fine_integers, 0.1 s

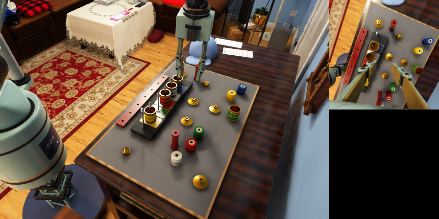R 727 168 185, -1 0 -100, 97 -26 -1, 60. Camera 622 -562 707, 0 70 -71, 100 0 0
72655,16827,18528,-24867,-19078,55,6028

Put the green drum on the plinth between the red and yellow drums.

77549,14532,17227,-24940,-19101,40,6028
